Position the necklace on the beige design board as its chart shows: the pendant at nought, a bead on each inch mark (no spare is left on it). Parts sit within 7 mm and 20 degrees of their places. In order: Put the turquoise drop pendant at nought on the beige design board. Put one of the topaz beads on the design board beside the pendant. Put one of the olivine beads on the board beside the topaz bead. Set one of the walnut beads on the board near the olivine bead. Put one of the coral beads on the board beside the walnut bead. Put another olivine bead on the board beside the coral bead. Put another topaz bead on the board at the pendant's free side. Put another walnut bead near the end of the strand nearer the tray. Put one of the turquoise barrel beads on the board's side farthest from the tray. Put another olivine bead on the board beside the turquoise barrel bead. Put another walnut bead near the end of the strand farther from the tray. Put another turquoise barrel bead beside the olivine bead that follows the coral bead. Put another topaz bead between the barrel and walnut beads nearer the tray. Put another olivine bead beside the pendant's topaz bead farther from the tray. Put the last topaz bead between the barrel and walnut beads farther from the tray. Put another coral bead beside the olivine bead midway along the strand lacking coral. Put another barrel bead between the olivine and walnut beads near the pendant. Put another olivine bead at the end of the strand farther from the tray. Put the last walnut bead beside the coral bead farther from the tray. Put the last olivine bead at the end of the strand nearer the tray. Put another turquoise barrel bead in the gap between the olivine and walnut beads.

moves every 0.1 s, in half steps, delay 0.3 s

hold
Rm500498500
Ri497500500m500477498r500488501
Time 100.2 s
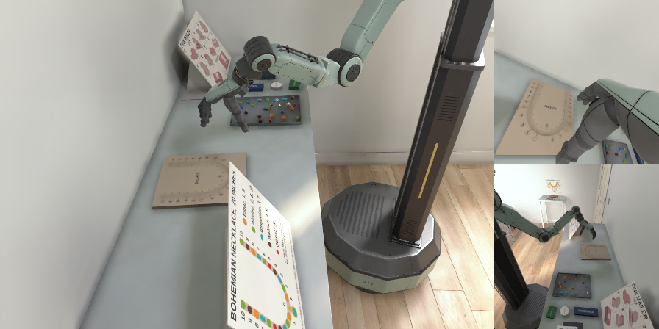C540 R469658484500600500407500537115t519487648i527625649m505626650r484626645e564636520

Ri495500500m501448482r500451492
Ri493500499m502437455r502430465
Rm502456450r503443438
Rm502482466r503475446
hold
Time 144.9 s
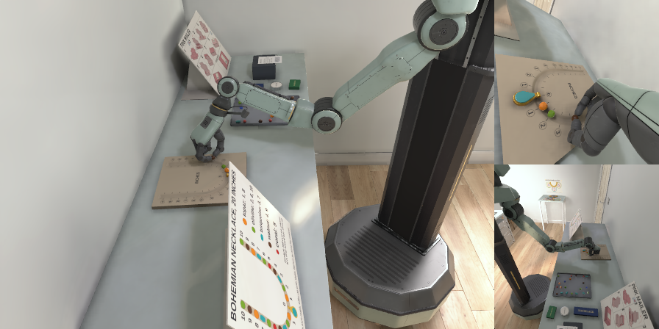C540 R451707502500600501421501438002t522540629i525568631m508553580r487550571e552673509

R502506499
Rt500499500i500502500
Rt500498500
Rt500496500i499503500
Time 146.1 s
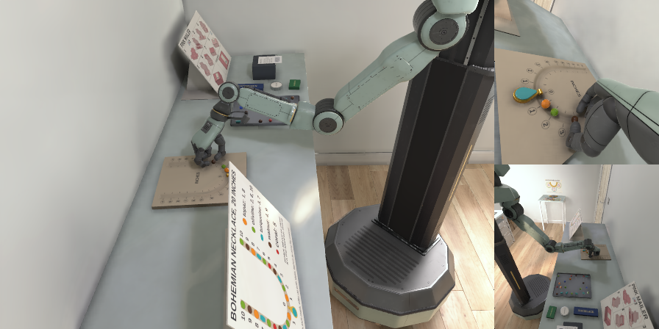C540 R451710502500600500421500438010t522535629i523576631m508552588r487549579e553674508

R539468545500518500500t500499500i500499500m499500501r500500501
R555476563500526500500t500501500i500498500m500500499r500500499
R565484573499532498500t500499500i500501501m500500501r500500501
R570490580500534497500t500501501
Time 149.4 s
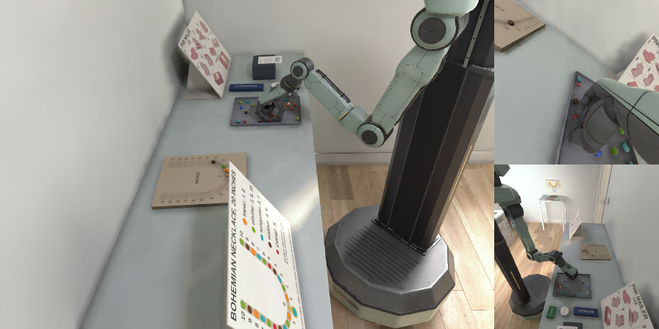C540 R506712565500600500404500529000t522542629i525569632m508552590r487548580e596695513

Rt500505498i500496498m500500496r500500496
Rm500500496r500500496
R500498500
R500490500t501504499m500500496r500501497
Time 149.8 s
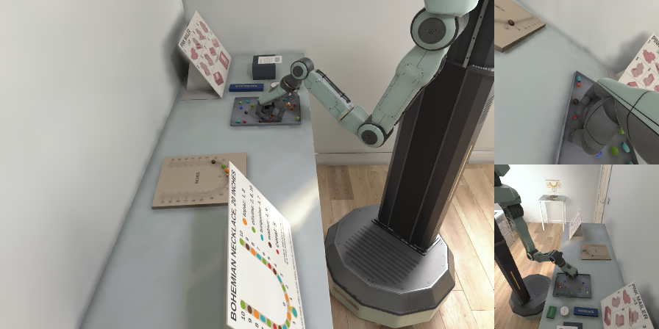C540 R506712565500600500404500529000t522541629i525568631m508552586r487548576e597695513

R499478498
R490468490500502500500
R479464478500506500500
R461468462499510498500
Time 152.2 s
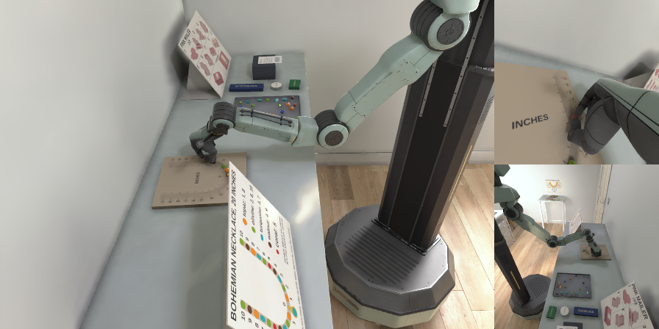C540 R445708503501600501431500573000t523542629i524568631m508553580r487549572e552673490

Rt500498500i500501500
Ri500502500
Rt500497500i499505500m500500503r500500503
Rt500494500i499508499m500500506r500500505
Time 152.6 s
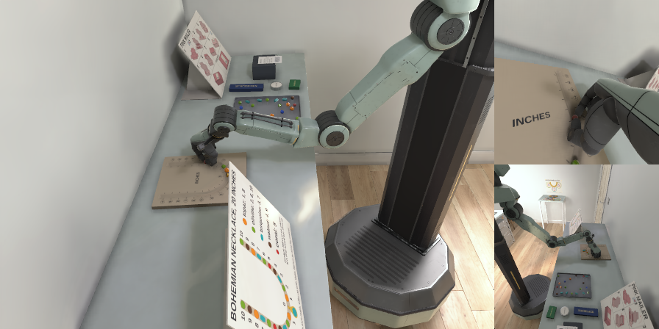C540 R446710503500600500431500573001t523541629i524569631m508553580r487549572e553674490

Ri499507499m500500507r500500506
Rm500500503r500500504
R500498500m500500503r500500503
R500490500
R501480502m500500502
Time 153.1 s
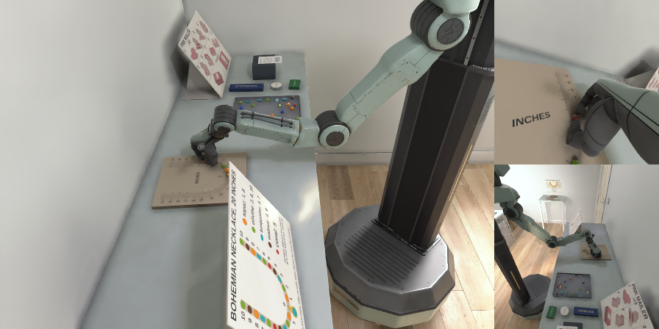C540 R446710504500600500431500573010t523535629i523577630m508552586r487549576e553674491

R506468511
R512464526
R523468550500498500500
R534476572500496500500
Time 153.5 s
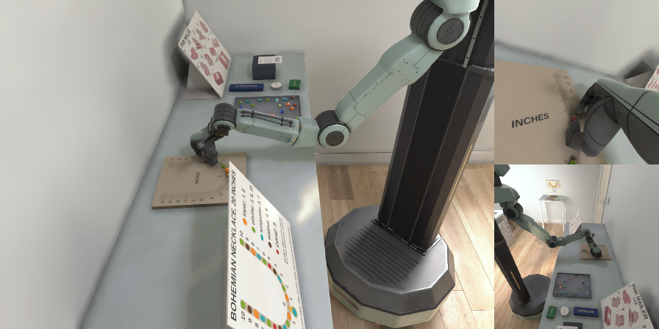C540 R446708504500600500431500573012t523534629i523578630m508552589r487549579e552674491

R540484583499494498500t500501499
R542488589499494498500
R543492590500496500500
R544496592502496499500
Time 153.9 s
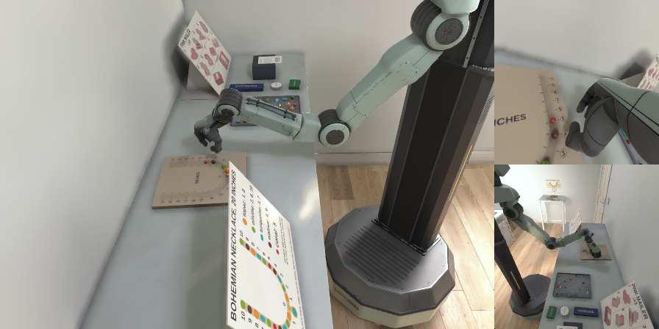C540 R451701514500600500430500572012t523534629i523578630m508552589r487549579e555676495

R543498590502496499500
R542496591500496500500
R544498592500496500500
R544500592500494500500
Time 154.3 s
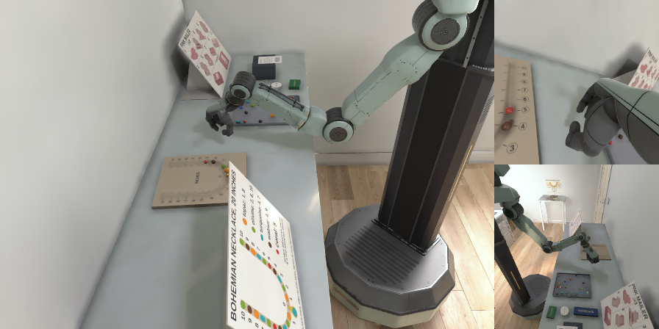C540 R460699534500600500427500569011t523535628i523578630m508552589r487549579e561681505

R542502591
R542502591502496499500
R543502590502496499500
R543504590500496500500
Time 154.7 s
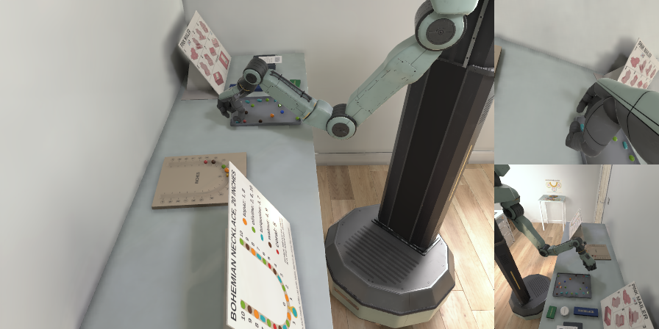C540 R470699555500600500425500566011t523535628i523578630m508552589r487549579e567683514

R543506590500496500500
R542506589500496500500
R537506579500496500500
R532504566502496499500
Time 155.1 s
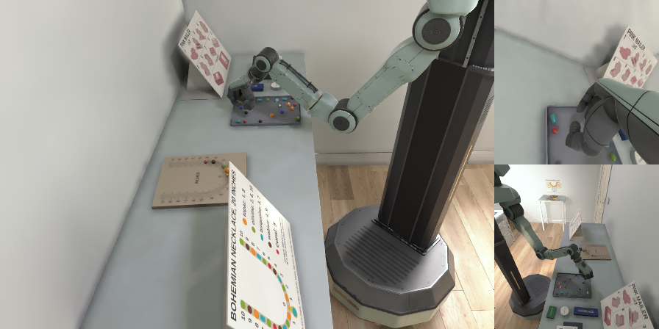C540 R480700575500600500422500563011t523535628i523578630m508552589r487549579e572683523

R522502546
R515502529
R508502514501500502500
hold
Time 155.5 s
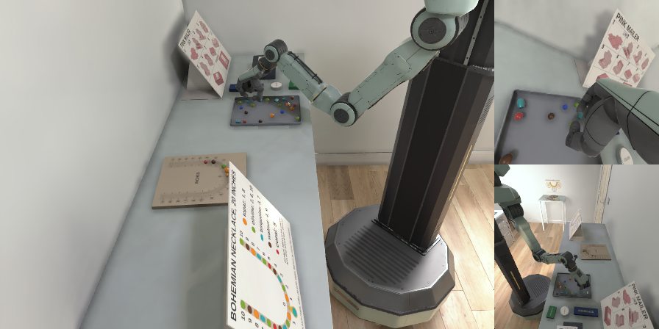C540 R488701593501600500420501560011t523535628i523578630m508552589r487549579e575682531

hold
hold
hold
R495518494
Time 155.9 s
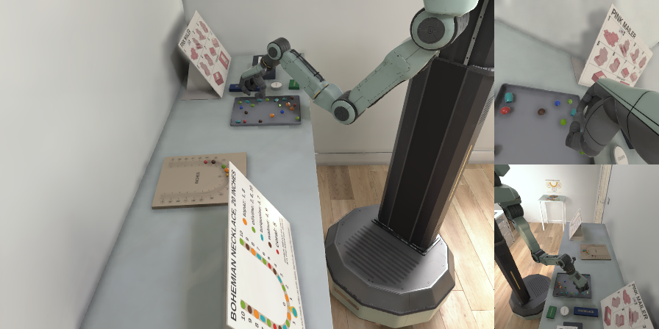C540 R490701597500600500420500560011t523535628i523578630m508552589r487549579e576682532

R490536487
R492542489
R498536494t499501500i500499500
R502528499t500504500i501495500
R500516500500500500500
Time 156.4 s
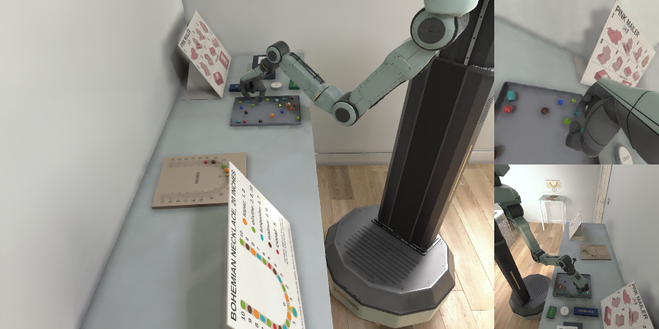C540 R489705596500600500420500560011t523535628i523578630m508552589r487549579e577683531

R500506500t500503500i500495500
Rt500502500i500495500
R500500500
Rt500502500i501495500
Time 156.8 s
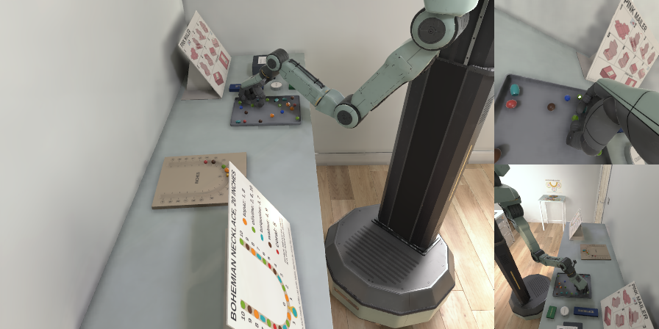C540 R489712595500600500420500560007t523538628i524574630m508552589r487549579e578684529

Rt500503500i501495500
Rt500499500i500499500
Rt500501498i500498498m500500498r500500498
Rm500500496r500500496
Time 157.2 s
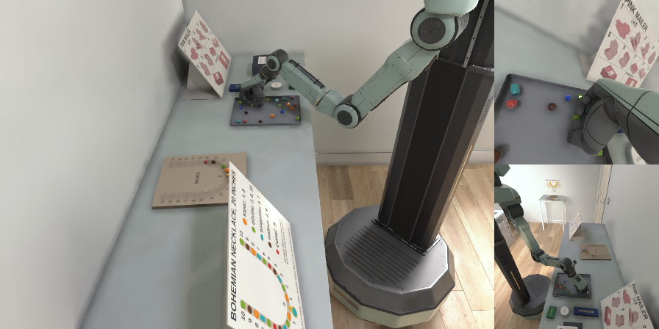C540 R489712595500600500420500560002t523540629i524570631m508552589r487549579e578684529

R500498500t500504499i500497499
R500490500m500500496r500500497
R500478497m500500496r500500497
R495468486m500500496r500500497
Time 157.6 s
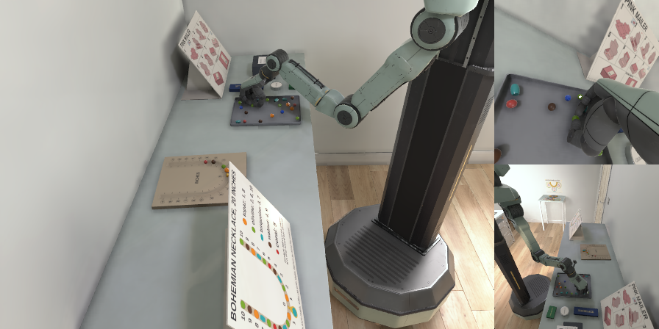C540 R489712595500600500420500560002t522539628i525568630m508552587r487549577e578684529

R484464472500504500500m500501497r500501497
R470470447500506500500
R458478421500508500500
R454484409499510498500
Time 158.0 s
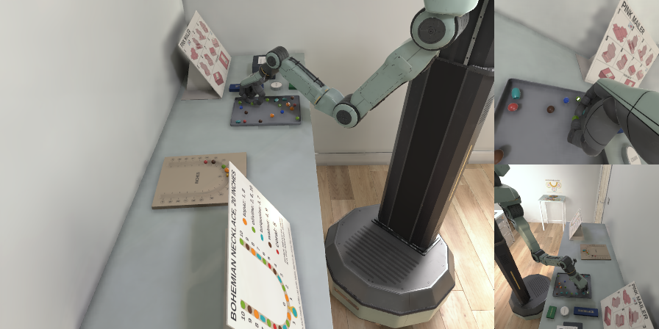C540 R488708594500600500420500560001t522540629i524568631m508552582r487549573e577683529

R452486406499510498500
R449490406500510500500
R448494404500510500500
R448494404500510500500
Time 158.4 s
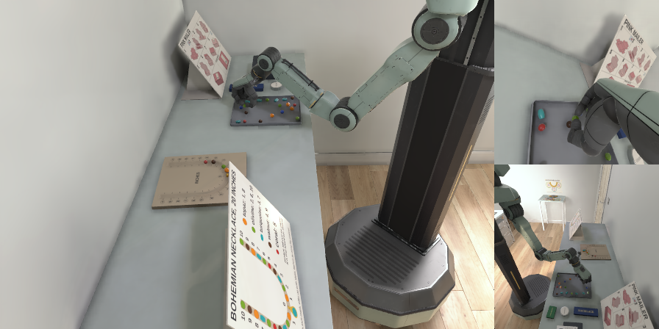C540 R480702578500600500424500565002t522540629i524568631m508553580r487550571e572683523

R449494406500510500500
R450496405500508500500
R449500403498508501500
R448500404498510501500
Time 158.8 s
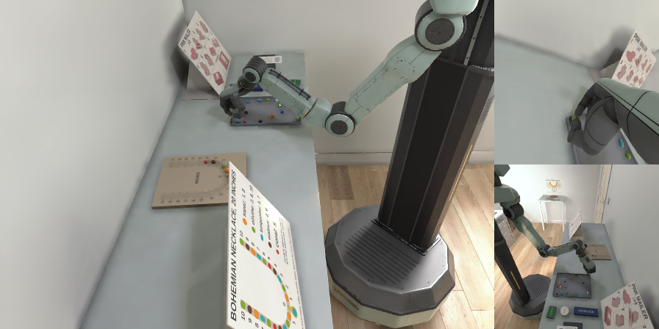C540 R468700557500600500430500571002t522540629i524568631m508553580r487550571e565682514

R450502405499510498500
R450504405500510500500
R449506406500510500500
R451510409500510500500
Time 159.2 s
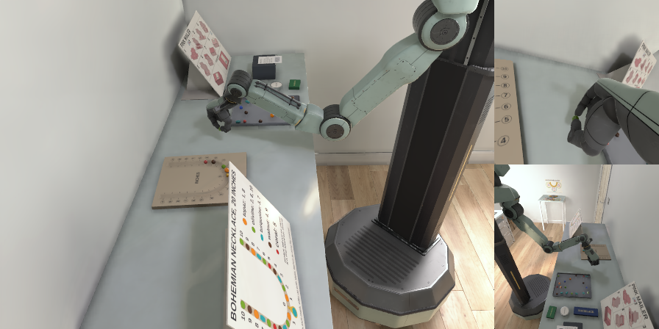C540 R457700536500600500435500576002t522540629i524568631m508553580r487550571e557678504

R457514417498508501500
R465522434498506501500
R475526454501504502500
R486528475501502502500
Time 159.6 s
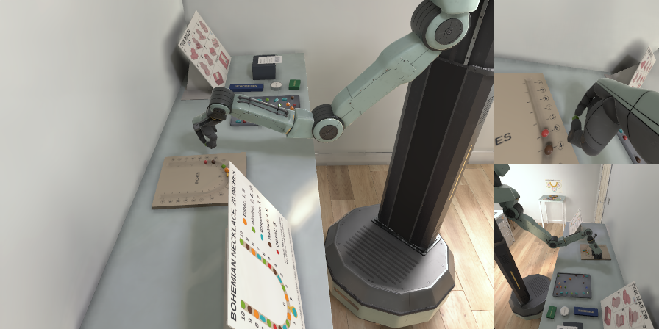C540 R445702515501600500442501581002t522540629i524568631m508553580r487550571e548670494

R497526492t501502499i500498499
R500518500498500501500t500501500i500499500
R501512502t500499500i500501500
hold
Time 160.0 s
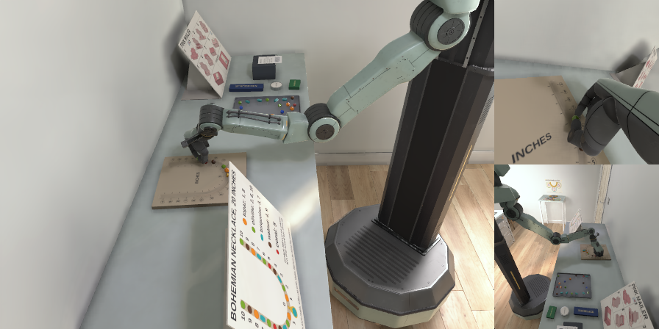C540 R440708504501600500445500583002t522540629i524568631m508553580r487550571e544666488

Rt500498500i500502500
hold
Rt500496500i499506500m500500503r500499503
Rt500494501i499508500m500499506r500499506
